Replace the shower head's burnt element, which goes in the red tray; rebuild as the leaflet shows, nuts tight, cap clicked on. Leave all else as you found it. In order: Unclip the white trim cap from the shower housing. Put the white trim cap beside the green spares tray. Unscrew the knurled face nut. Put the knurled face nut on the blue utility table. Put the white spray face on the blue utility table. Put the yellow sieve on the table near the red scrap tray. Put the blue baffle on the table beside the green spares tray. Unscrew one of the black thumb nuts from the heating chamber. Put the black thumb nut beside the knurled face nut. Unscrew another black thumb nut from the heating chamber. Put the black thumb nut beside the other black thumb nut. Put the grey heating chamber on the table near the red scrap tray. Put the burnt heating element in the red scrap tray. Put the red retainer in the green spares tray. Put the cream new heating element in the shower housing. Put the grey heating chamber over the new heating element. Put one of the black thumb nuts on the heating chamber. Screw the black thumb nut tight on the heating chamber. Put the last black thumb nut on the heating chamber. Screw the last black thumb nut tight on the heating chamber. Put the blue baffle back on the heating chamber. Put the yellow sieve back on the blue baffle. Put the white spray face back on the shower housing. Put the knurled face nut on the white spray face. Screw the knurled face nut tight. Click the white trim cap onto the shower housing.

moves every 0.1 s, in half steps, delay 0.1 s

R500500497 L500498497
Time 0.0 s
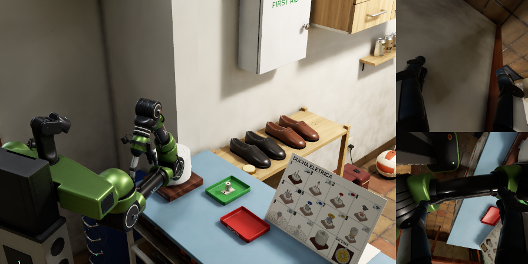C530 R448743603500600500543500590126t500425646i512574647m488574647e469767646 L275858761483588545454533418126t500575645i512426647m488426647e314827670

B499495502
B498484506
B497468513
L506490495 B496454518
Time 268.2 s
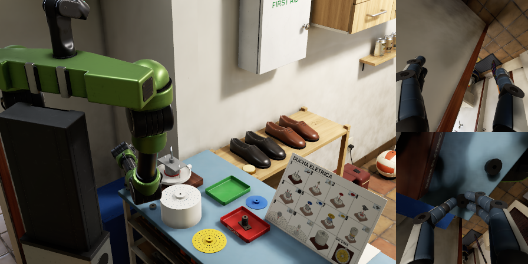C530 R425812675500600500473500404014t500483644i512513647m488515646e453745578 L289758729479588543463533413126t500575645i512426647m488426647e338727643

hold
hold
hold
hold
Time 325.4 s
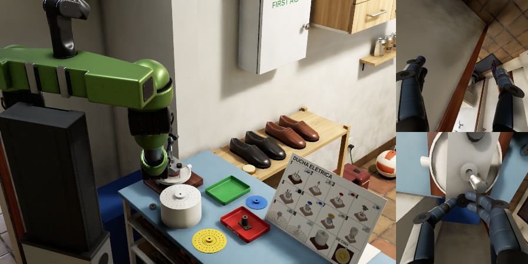C530 R460785699499600499437498422014t500483644i512514646m488515646e460735600 L289758729479588543463533413126t500575645i512426647m488426647e338727643

R502496496501654497500m500490497
R501496497500654496500
R502496496500646496500
R502494496498608497500
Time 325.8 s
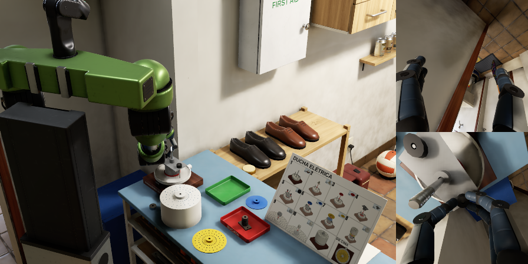C530 R460785699498600500400498493014t500484644i512514646m488515646e456725612 L289758729479588543463533413126t500575645i512426647m488426647e338727643

hold
hold
hold
hold
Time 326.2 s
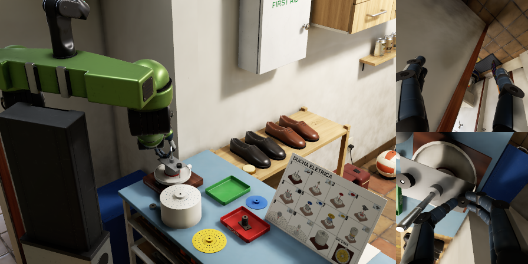C530 R460785699500600500408500538014t500484644i512514646m488515646e456716621 L289758729479588543463533413126t500575645i512426647m488426647e338727643

hold
R501496497500488500500t500510496i500493497m500493497
R502496499500472500500t500503499i500497499m500497499
R502496499500434500500t500499500i500501500m500501500
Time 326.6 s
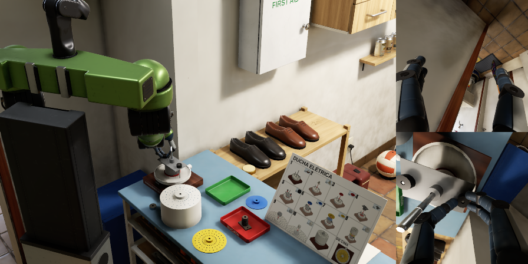C530 R460785699500600499408500538014t500484644i512514646m488515646e456715621 L289758729479588543463533413126t500575645i512426647m488426647e338727643

R502496499501396502500t500498500i500502500m500502500
R502498499500368500500t500497500i500503500m500504500
R502498496500354500500t500497500i500503500m500504500
R502498496502350499500m500504500
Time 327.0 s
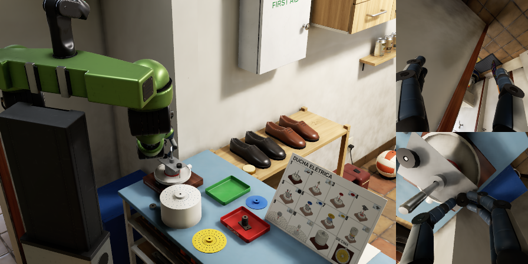C530 R460785700499600499400499495019t500481645i512517646m488517646e456724613 L289758729479588543463533413126t500575645i512426647m488426647e338727643

R502498496502348499500t500499500m500502500
R502498499503348501500t500499500i500503500m500503500
R502498499503354501500t500502501i500497501m500497501
R502496499504384500500t500503501i500496501
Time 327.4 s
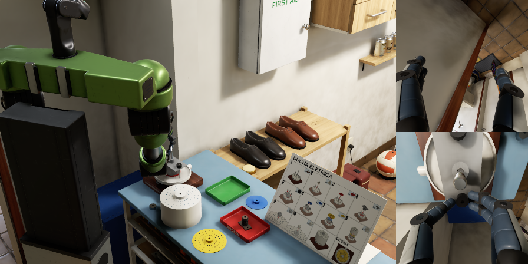C530 R460785699500600498435498424024t500479645i512520646m488520646e459734601 L289758729479588543463533413126t500575645i512426647m488426647e338727643

R502496499506424501500i500495500
R502498499503478501500i500499499m500499499
R502498499503526501500t500505498i500495498m500495498
R502500496500576500500t500511496i500491497m500491497
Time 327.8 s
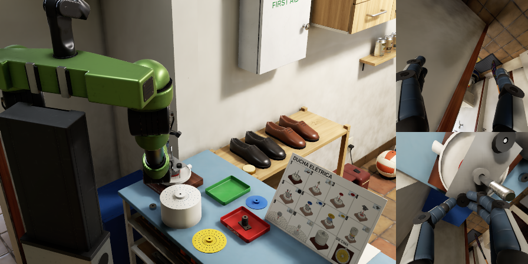C530 R460785700500600499480500402019t500481646i512517647m488518647e462738596 L289758729479588543463533413126t500575645i512426647m488426647e338727643

R502500496500612500500t500513494i500488496m500488496
R502498496500636500500t500513495
R502498496502648499500t500514494i500489496m500490496
R502496496501652497500
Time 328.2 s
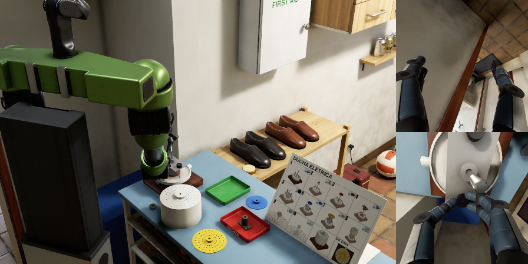C530 R460785699499600499437498422014t500483644i512514646m488515646e460735600 L289758729479588543463533413126t500575645i512426647m488426647e338727643

R502496496501654497500
R502496496500654496500
R502496496500644496500t500510496i500492497m500493497
Rt500504499i500497499m500497499
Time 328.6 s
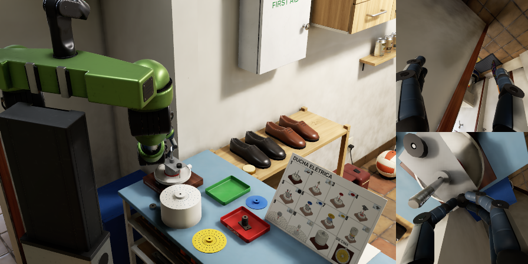C530 R460785699499600500400499493013t500484644i512514646m488514646e456725612 L289758729479588543463533413126t500575645i512426647m488426647e338727643

R502496496499534498500t500499500i500501500m500501500
R503496498499460498500t500498500i500502500m500502500
R502498499498406501500t500497500i500503500m500504500
R502498499500370500500t500497500i500504500m500504500
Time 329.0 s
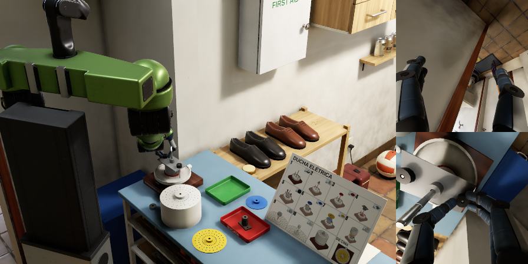C530 R460785699500600500403500526017t500482645i512515646m488516646e456719618 L289758729479588543463533413126t500575645i512426647m488426647e338727643

R502498496500356500500
R502498496502350499500t500498500
R502496496502348499500t500499500i500503500m500502500
R503496498503348501500t500499500m500502500
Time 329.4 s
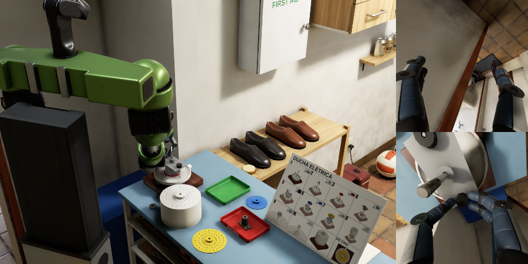C530 R460785699499600499410499456024t500479645i512519646m488519646e457730606 L289758729479588543463533413126t500575645i512426647m488426647e338727643

R502496499503354501500t500503501i500497501m500498501
R502496499504384500500m500497501
R503498501504424500500t500504501
R502498499503478501500t500502500i500499500m500499500
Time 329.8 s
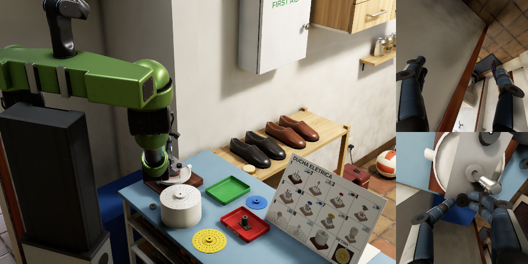C530 R460785699500600498467498405022t500480645i512519647m488519646e462737597 L289758729479588543463533413126t500575645i512426647m488426647e338727643

R502498499501526502500t500505498i500496498m500496499
R502500496501576502500t500510496i500491497m500492497
R502500496500614500500t500513494i500488496m500489496
R502498496502638499500t500511496i500491497m500492497
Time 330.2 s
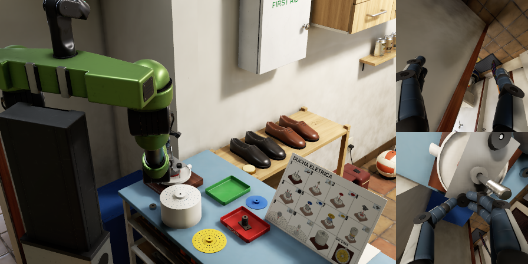C530 R460785700500600499467499406016t500483645i512516646m488516646e462737597 L289758729479588543463533413126t500575645i512426647m488426647e338727643

R502498496501648497500t500512495i500491497m500492497
R502496496501652497500t500513495i500490497m500491497
R502496496501652497500t500514494i500490496
R501496494501652497500
